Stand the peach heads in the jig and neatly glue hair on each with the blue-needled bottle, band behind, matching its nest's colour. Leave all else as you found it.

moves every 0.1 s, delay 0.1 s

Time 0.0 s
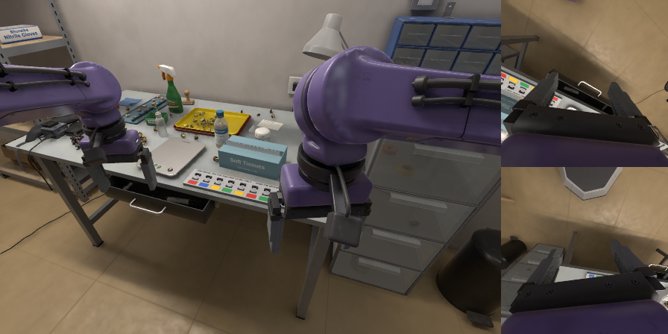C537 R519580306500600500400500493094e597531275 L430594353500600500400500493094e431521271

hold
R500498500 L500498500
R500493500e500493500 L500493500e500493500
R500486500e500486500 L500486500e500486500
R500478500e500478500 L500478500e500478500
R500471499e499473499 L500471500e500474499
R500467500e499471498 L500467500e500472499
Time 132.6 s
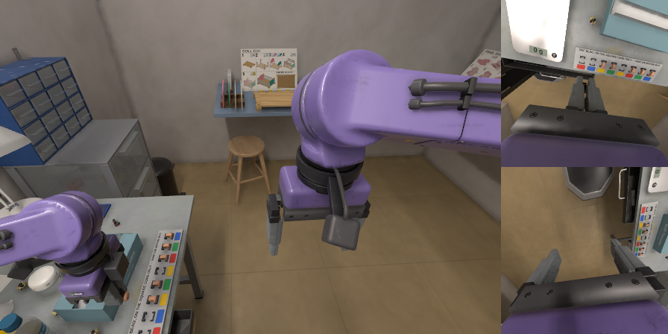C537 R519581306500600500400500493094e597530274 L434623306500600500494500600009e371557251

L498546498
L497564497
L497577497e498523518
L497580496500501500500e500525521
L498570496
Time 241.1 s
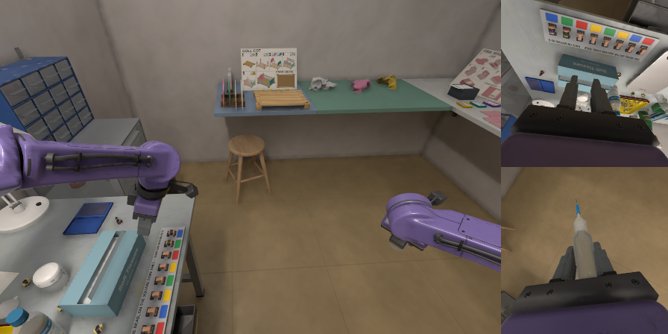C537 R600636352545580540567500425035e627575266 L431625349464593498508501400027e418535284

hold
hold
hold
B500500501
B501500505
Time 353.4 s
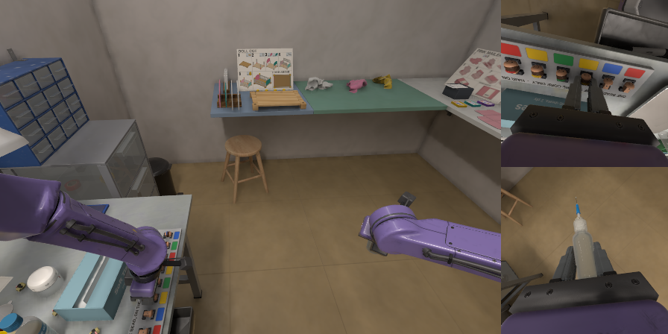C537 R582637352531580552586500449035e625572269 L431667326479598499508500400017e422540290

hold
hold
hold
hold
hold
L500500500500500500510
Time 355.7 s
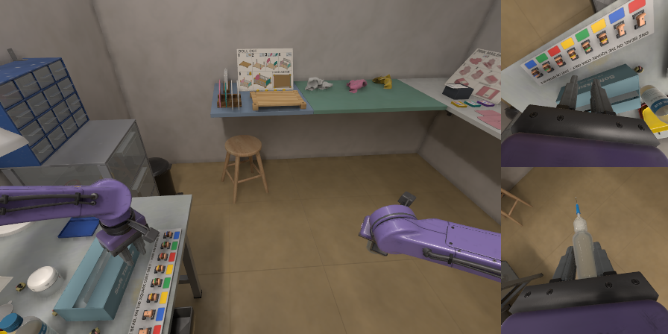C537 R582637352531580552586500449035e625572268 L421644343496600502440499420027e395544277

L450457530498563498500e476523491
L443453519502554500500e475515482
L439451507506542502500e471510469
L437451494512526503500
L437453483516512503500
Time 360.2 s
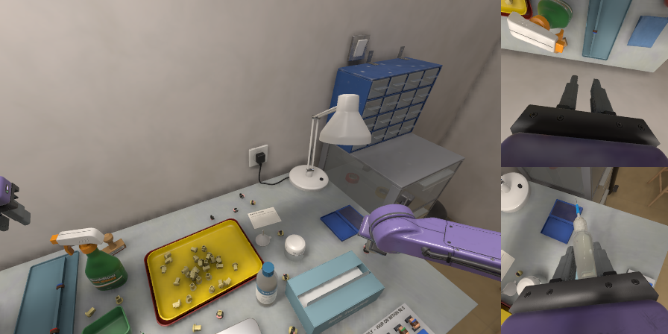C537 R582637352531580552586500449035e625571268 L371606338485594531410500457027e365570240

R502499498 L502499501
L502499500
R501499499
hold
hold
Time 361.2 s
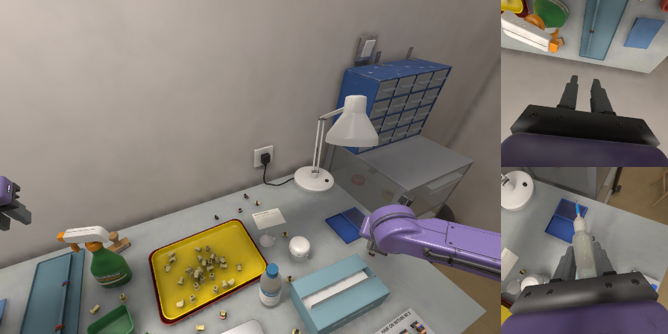C537 R582637352531580552586500449035e625572268 L371605338485594531410500457027e365569240

L497526499
L494550498
L491568498
L490581497
L489586497500499500500
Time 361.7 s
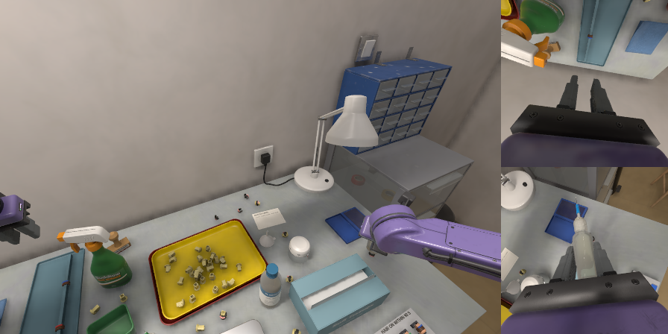C537 R582637352531580552586500449035e625572268 L369621338485594531410500457027e364574238

L490588496
L490586496
L491574496
L494558498
L502542502e502494516
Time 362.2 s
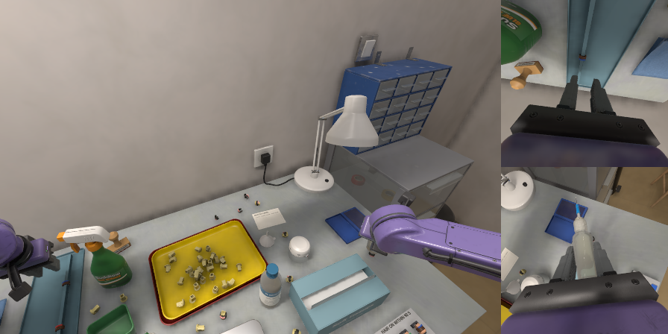C537 R582637352531580552586500449035e625572268 L365653336485594530410500456027e364579239

L510531505e504491521
L511520505
L508510504
hold
hold
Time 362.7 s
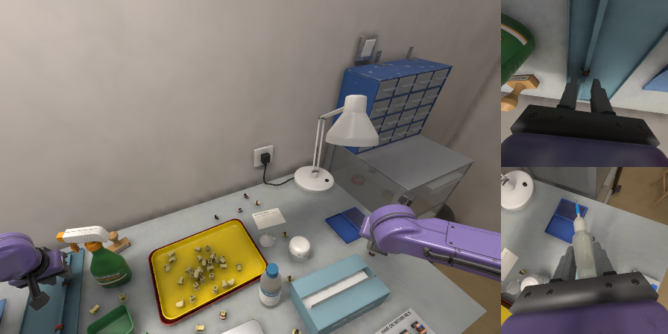C537 R582637352531580552586500449035e625572268 L368663338485594530410500456027e365575246

hold
hold
L501505500
L501509500
L501513500
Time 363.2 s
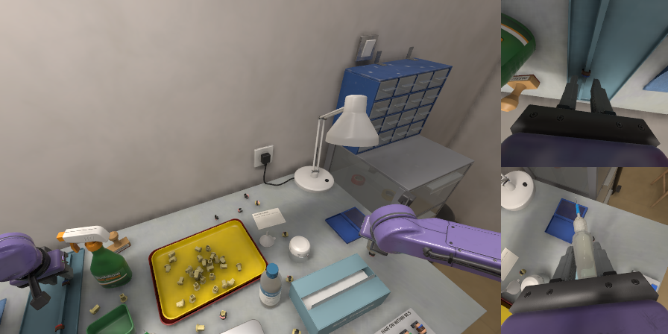C537 R582637352531580552586500449035e625572268 L368664338485594531410500456027e365575246

L500512500
L500510500
hold
hold
L500501499
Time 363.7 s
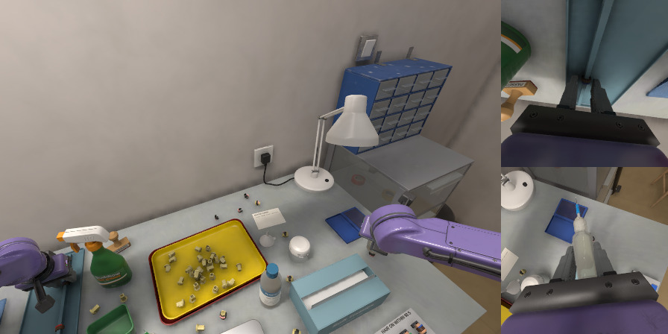C537 R582637352531580552586500449035e625572268 L368668338485594531410500456027e366575249

hold
L500500499500500500487
L500500500
hold
hold
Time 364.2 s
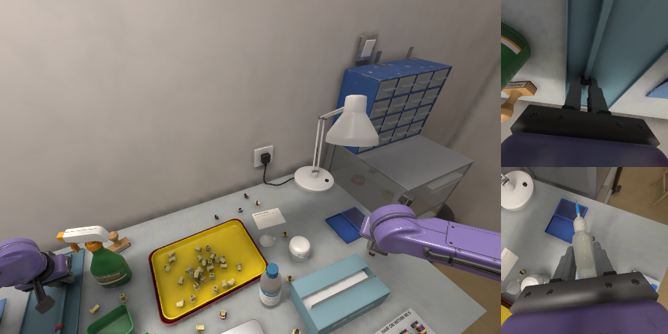C537 R582637352531580552586500449035e625572268 L368668338485594531410500456017e365575249

L500500500500500500496
hold
hold
L500496500
L500491500
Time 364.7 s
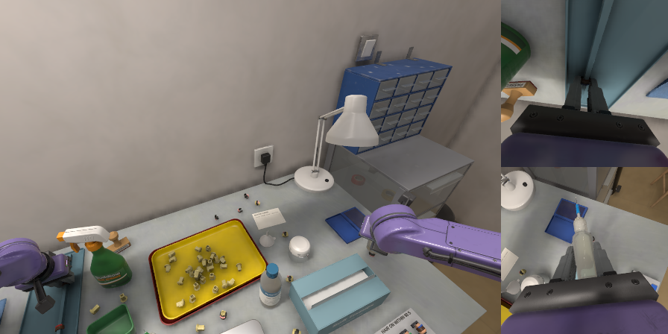C537 R582637352531580552586500449035e625572268 L368668338485594531410500456017e366575249

L500485500
L499481499
L493476497
L488473494
L489469495
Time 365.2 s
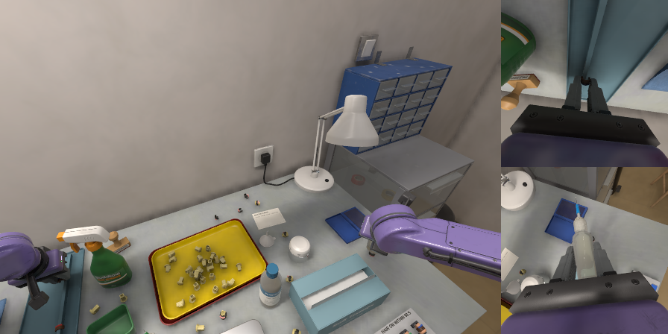C537 R582637352531580552586500449035e625572268 L367661337485594531410500456017e365575245

L494464497500499500500
L500451501499498500500
L503437503499497499500
L505425505498496499500
L507423506497494499500
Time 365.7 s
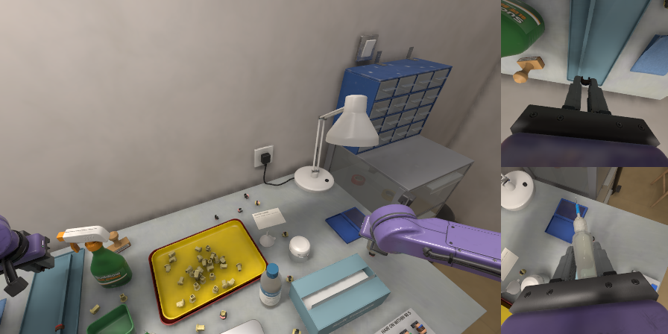C537 R582637352531580552586500449035e625572268 L366644337485594530411500454017e364579238

L519436517494485497500e512450532
L533453529491474494500e525433557
L548467541489460490500e541426577
L558475546489449488500e554437583
L564484546491442486500e560455579
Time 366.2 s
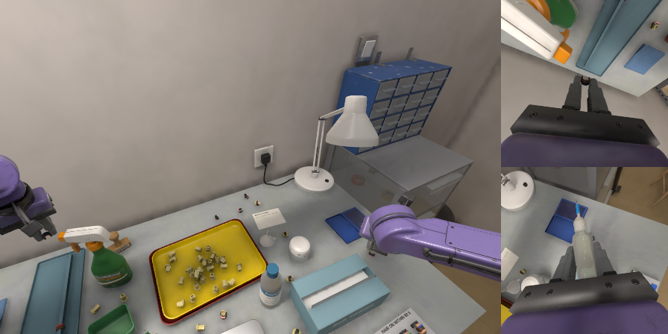C537 R582637352531580552586500449035e625572269 L375623346485598516429500430017e369561252

L567493542494438486500e559473569
L571499536497436486500e554483555
L574502527499436488500e547486540
L575503508500442493500e538481521
L572504486500452499500e531473505
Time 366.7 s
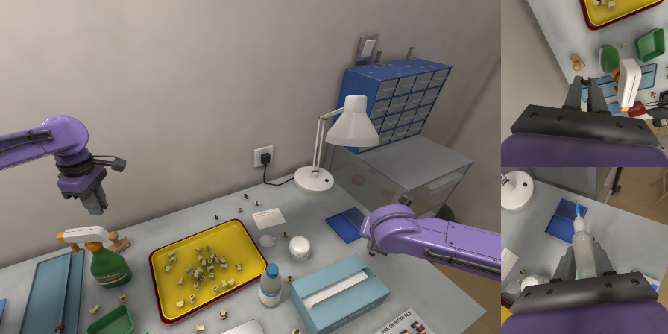C537 R582637352531580552586500449035e625572268 L402620360497600500505500400017e392548278

L563504462499468505500e531461490
L552505444497482510500e541450481
L540505432495495513500e550445474
L530505426494504515500
L524504423494516517500
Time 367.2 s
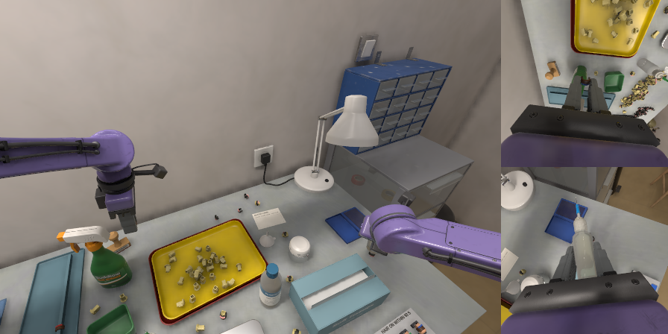C537 R582637352531580552586500449035e625572269 L425622344489599496539501408017e406533276

L519504424494525517500e529467465
L515503435495528515500e521475469
L511502449497524512500e513483475
L506501469498516508500e508490484
L503500485499509504500e503495492
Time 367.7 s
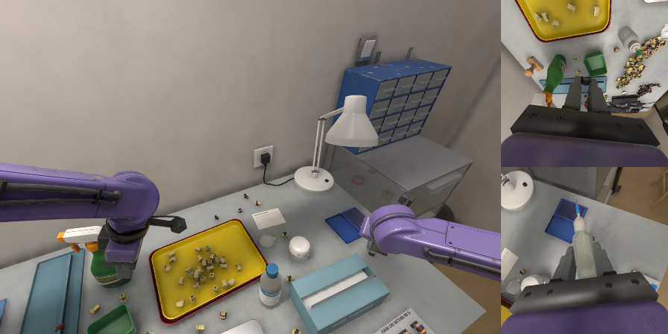C537 R582637352531580552586500449035e625572269 L432623319468595497511501401017e419519264

Le501499497
L500500499
hold
hold
B500500498
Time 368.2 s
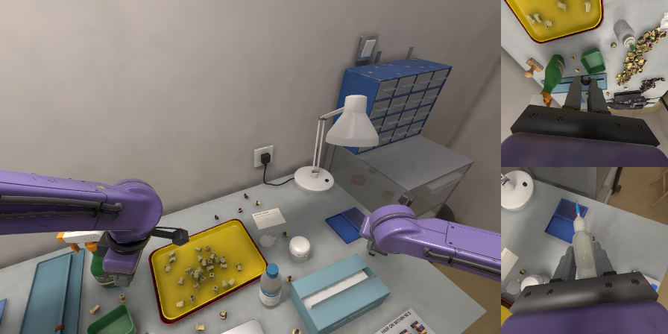C537 R582637352531580552586500449035e625572268 L433623316465594498505500400017e420518261

B498500492
B496500483
B493500473
R501499498 L501499499 B491500464
B489500455
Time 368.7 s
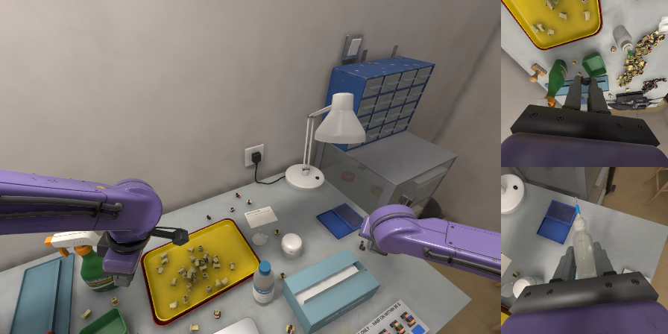C537 R582637351531580552586500449035e625571270 L433623316465594498505500400017e419518260

R501499499 B488501447
R501500499 L501500500 B486501440
B484501434
B482501428
R501499498 B481501422
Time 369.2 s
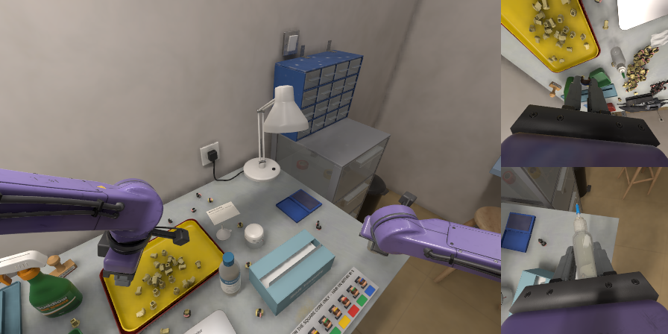C537 R582637351531580552586500449035e624572272 L433623316465594498505500400017e419518260

B480502418
L500500500 B479502415
B479502413
B479502412
B479502411
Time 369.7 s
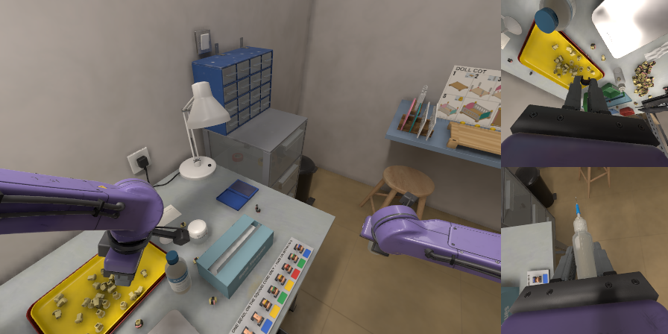C537 R583637351531580552586500449035e624572272 L433623317465594498505500400017e418518260

B479502412
B479502414
B480502417
B481502421
B482502426
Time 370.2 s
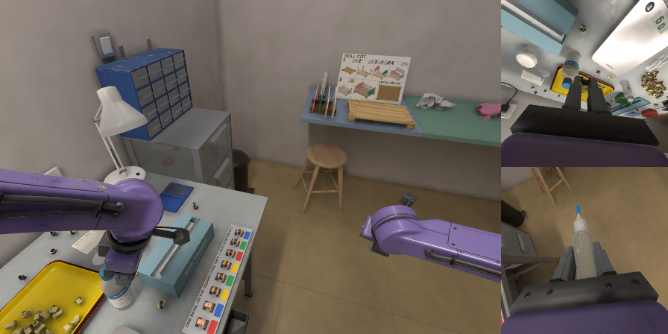C537 R583637351531580552586500449035e624572272 L433623317465594498505500400017e418518260

B483501431
B485501438
B487501445
R499500501 L499500500 B489501452
B491501460
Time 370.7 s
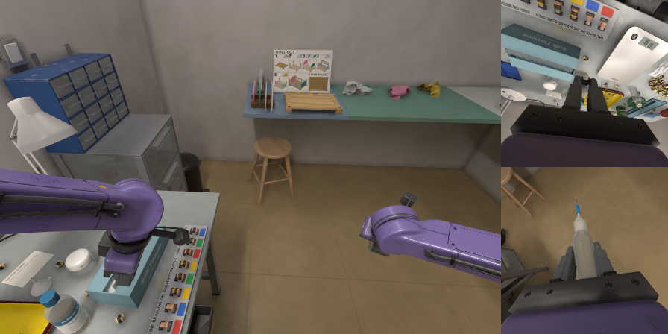C537 R583637351531580552586500449035e624572270 L433623317465594498505500400017e419518261

R499500501 B493501469
R498500501 L499500500 B495501478
B497501488
R498499501 L498500500
hold
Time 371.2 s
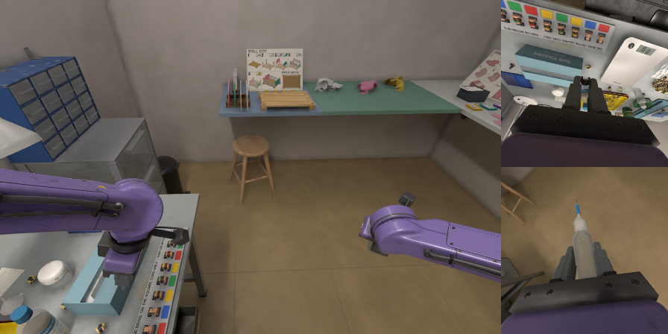C537 R582637352531580552586500449035e625572268 L433623317465594498505500400017e420518262

hold
hold
R500500500
hold
hold
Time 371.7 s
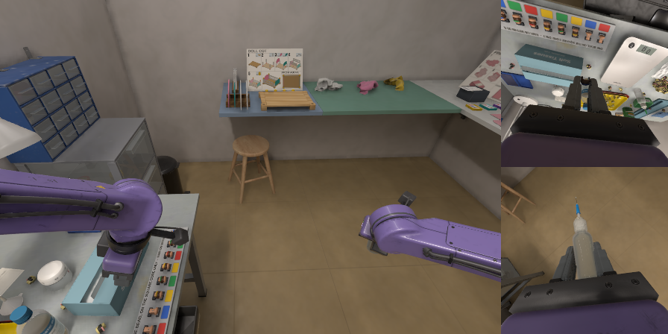C537 R582637352531580552586500449035e625572268 L433623316465594498505500400017e419518261

hold
L501511500 B500500500
L502525500
L503547500500501500500e512514532
L504564501e530518541
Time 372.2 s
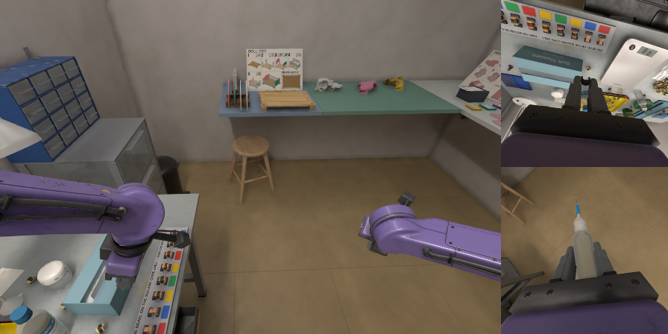C537 R582637352531580552586500449035e625571269 L433627317465594498506500400017e420519263

L504576501500502500500e552524547
L505579502e564529547
L504568501500502499500e555531540
L504553501501502499500e538529531
L502532501
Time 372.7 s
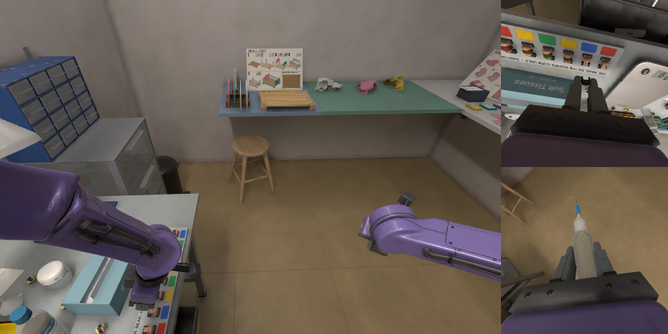C537 R582637352531580552586500449035e625571268 L434655317465594498504499400017e437528280

L501517500
hold
hold
hold
hold
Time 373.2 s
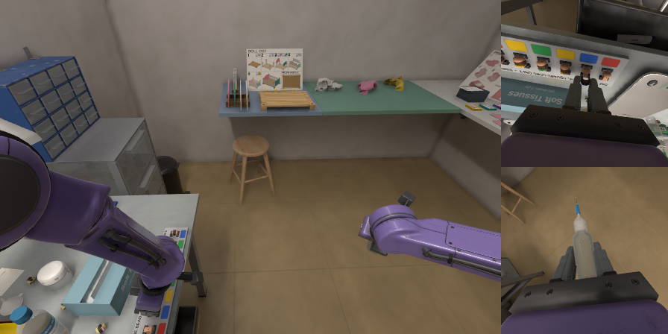C537 R582637352531580552586500449035e625571269 L435661317466594499503500400017e443533285

L499504500
L498508500500499501500
L498510500
L499510500
L500508500
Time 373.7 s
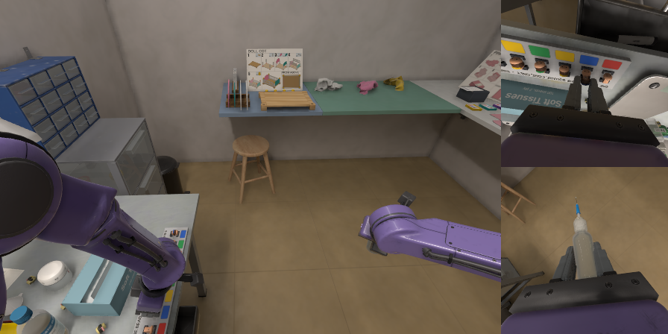C537 R582637352531580552586500449035e625571268 L435663317465594499504500400017e444534286

L501507499
L501507499
L500508500
L500506500
hold
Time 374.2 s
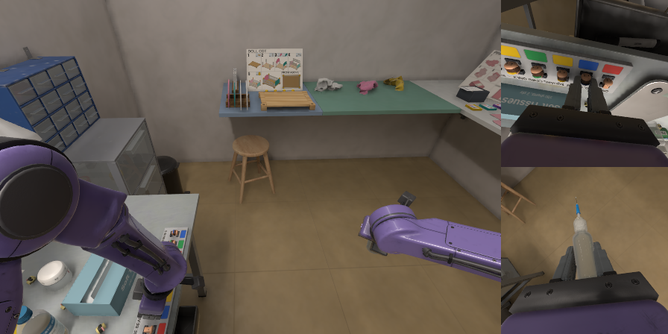C537 R582637352531580552586500449035e625571269 L435666317465594499504500400017e446537288

hold
hold
L500500500
hold
hold
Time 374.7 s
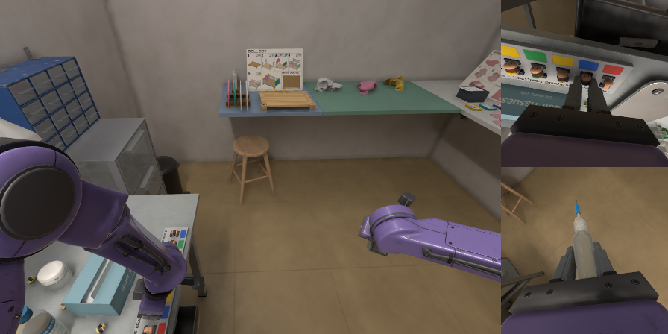C537 R582637352531580552586500449035e625571269 L435666317464593499504500400017e446537288

hold
L500500500
hold
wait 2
L500500500500500500510
hold
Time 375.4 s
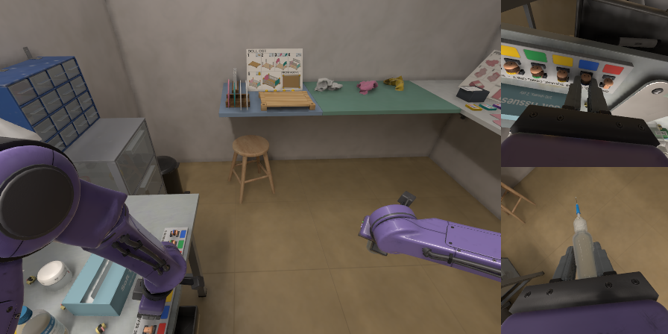C537 R582637352531580552586500449035e625571269 L435666317465594499504500400017e446537288

hold
hold
L500499500
L500496500
L501492500
L501487500
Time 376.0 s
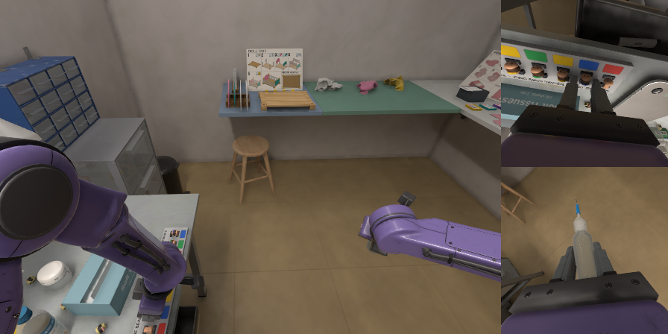C537 R582637352531580552586500449035e625571268 L435666317465594499504500400027e446537287

L500481500
L500475500
L499465500e482477480
L500450500
L500434500
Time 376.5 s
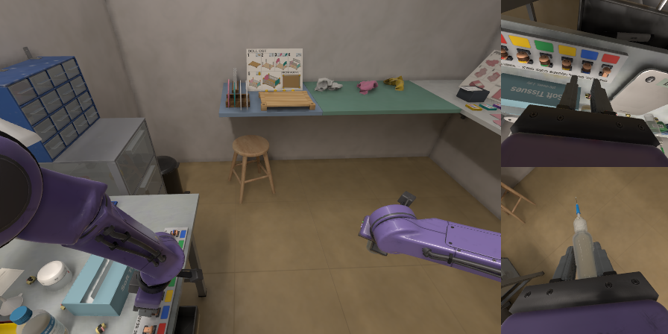C537 R582637352531580552586500449035e625571268 L435657317465594499504500400027e443531283

L500424499e470463449
L500422499e471468448
L500433499
L500448500
L500469500
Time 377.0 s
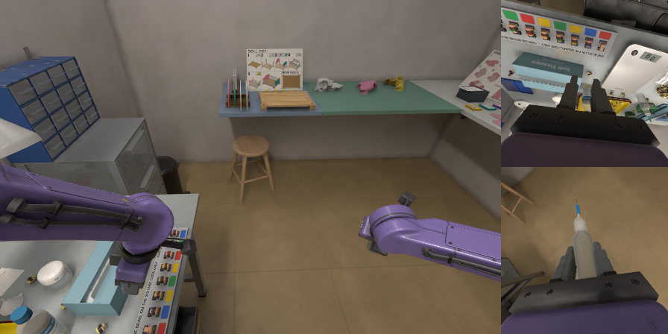C537 R582637352531580552586500449035e625571269 L435629317465594499503501400027e433518265

L500484500499499500500
hold
hold
hold
hold
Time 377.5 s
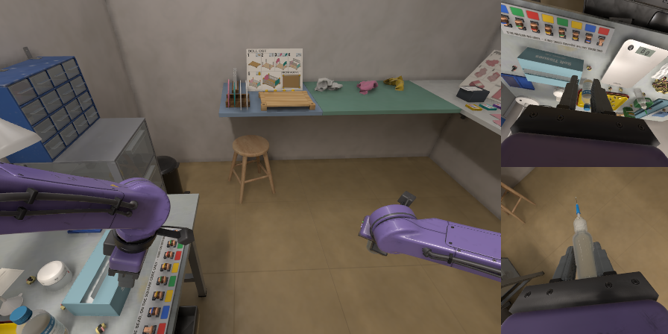C537 R582637352531580552586500449035e625571268 L435623317465594498504500400027e431516260

B501500502
B502500509
B504500518
B506500528
R498499501 L498501500 B509500537
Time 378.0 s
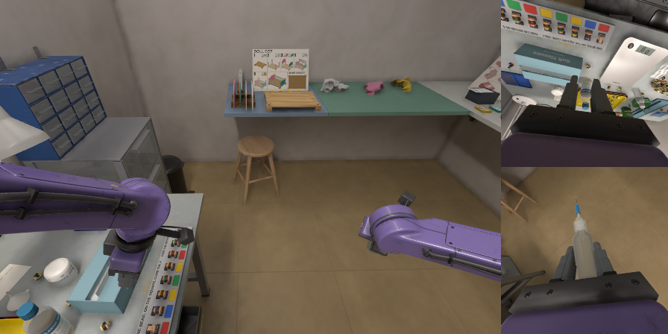C537 R582637352531580552586500449035e625572267 L435623317465594498504500400027e431516261

B511500546
B513501554
R499500501 B515501561
B516501567
L499500500 B517501572
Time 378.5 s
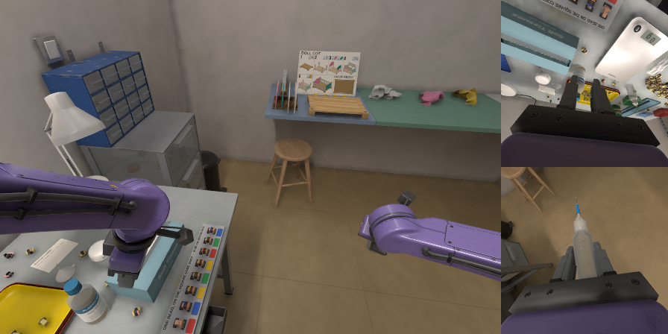C537 R582637352531580552586500449035e626571265 L435623317465594498504500400027e432516261

R499500500 B518501578
B520502583
B521502586
L499500500 B521502587
B521502587
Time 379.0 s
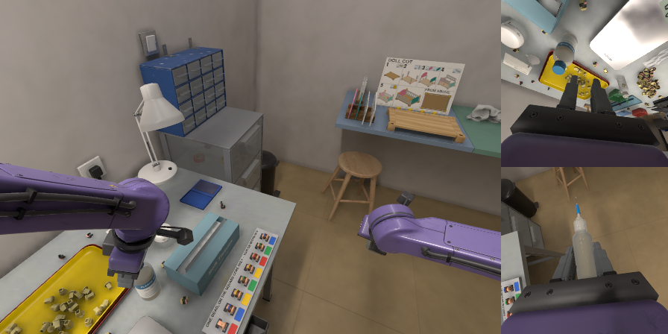C537 R582637352531580552586500449035e626571264 L435623317465594498504500400027e432516261

R499499500 B521502588
B521502588
B520502585
B519502582
R500500499 B519502578
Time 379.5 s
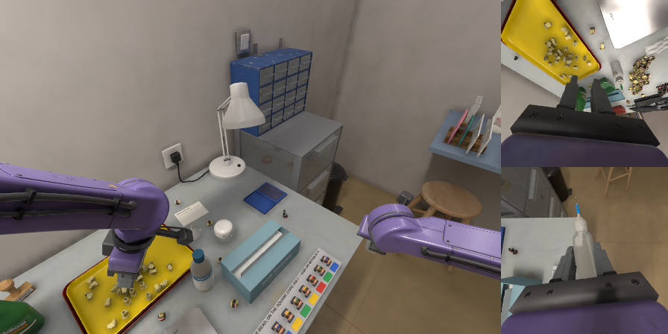C537 R581637352531580552586500449035e626571264 L435623317465594498504500400027e432516260

B518502573
B516501567
B514501560
R501499499 B512501554
B511501546
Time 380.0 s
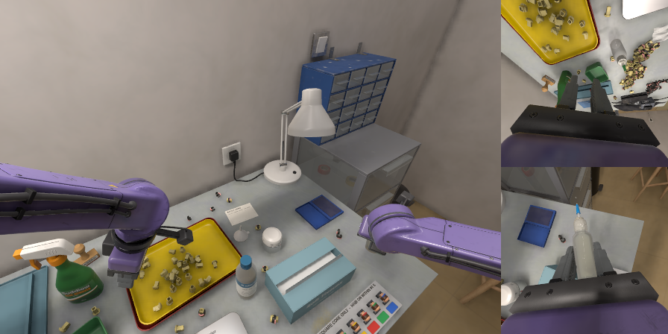C537 R582637352531580552586500449035e626571266 L435623317465594498504500400027e432516260

R501499499 B508501537
L501500500 B506501528
B504501519
R501499498 B502501510
L501500500
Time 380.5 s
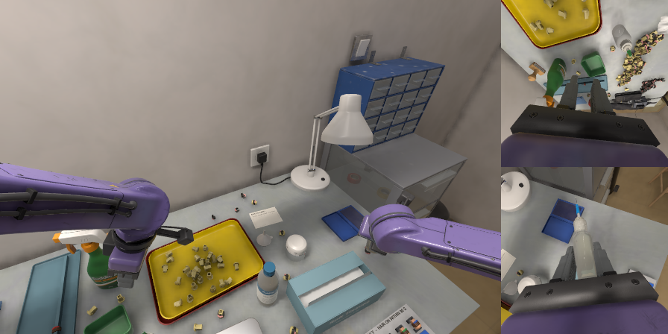C537 R582637352531580552586500449035e625571268 L435623317465594498504500400027e431516260

hold
R501499499
hold
R500500500
hold
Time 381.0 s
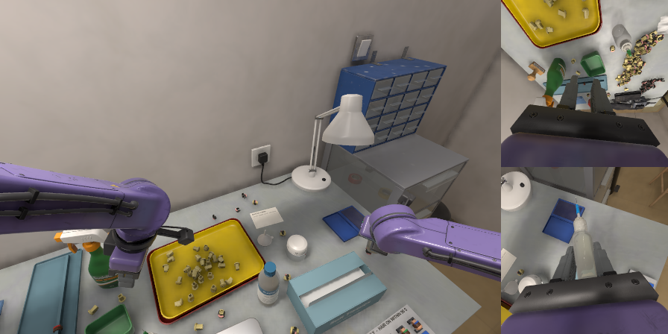C537 R582637352531580552586500449035e625571268 L435624317465594498504500400027e431516260

hold
L494509499500504500500 B500500500
L486520498500508500500
L471536497500516500500
L457546496500524500500e479509514
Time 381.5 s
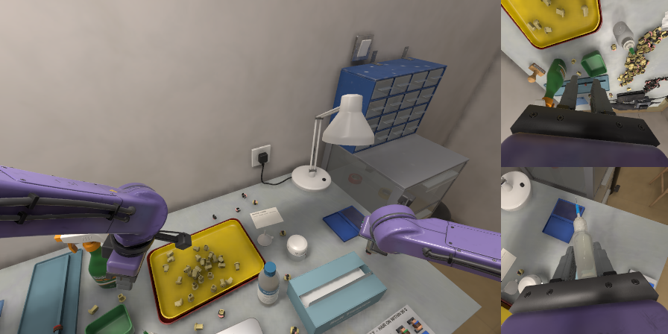C537 R582637352531580552586500449035e625571269 L433627317465594500500500400027e430516261

L444547494500532500500e469510510
L436541492500538499500e459509502
L429526491500543499500e448506485
L426515490500546499500e437507469
L427516490500546500500e432513465
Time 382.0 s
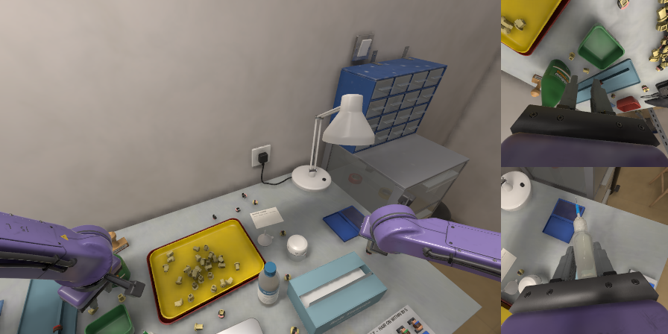C537 R582637352531580552586500449035e625571268 L410642315469594515456500410027e418520263

L430525490500544500500e441519475
L438539490500538500500e450527492
L447548492500533500500
L461548493500524501500
L473542495500516501500
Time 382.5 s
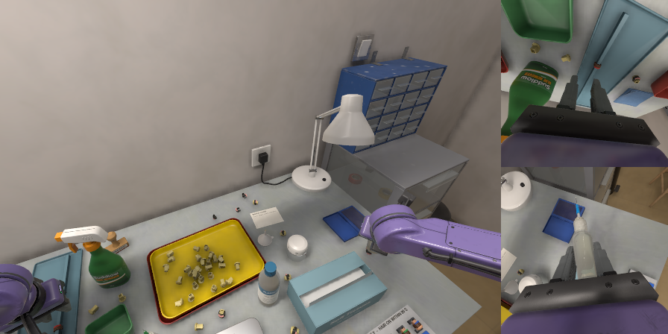C537 R582637352531580552586500449035e625571268 L385654312482594529416501446027e396527256

L485528496
hold
hold
R501500500
hold
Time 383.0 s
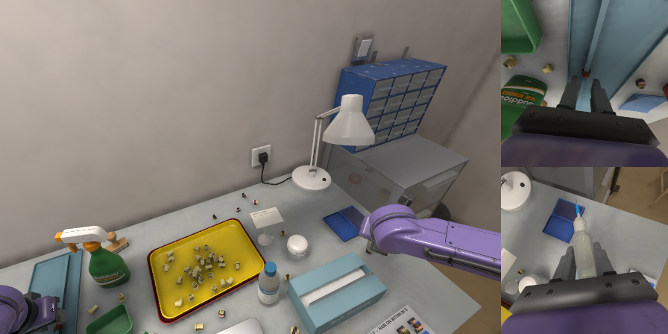C537 R582637352531580552586500449035e625571268 L380663311485594530411500455027e384537255

L499500500
hold
L499500500500501500500
hold
hold
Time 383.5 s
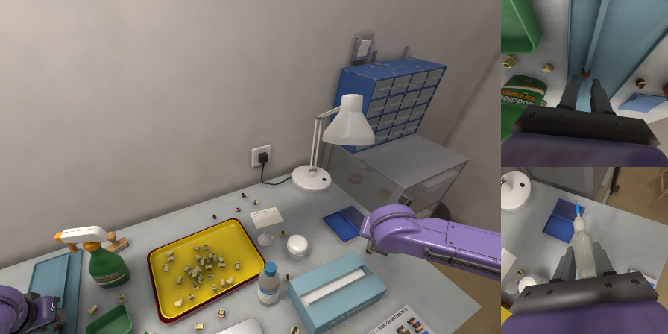C537 R582637352531580552586500449035e625571268 L380663311485594531411500455027e384538255

hold
L500504500
L500509500
L501512500
L500513500
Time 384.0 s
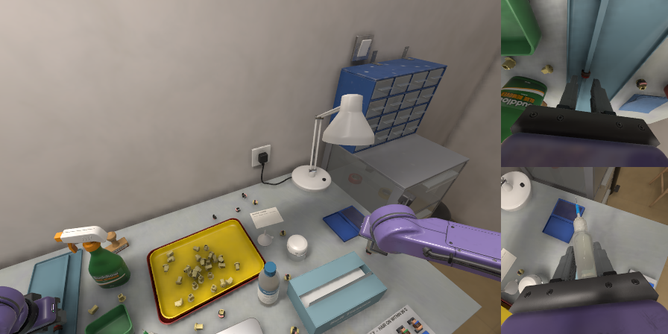C537 R582637352531580552586500449035e625571268 L380665311485594531411500455027e383538255

L500510500
L500506500
hold
hold
hold
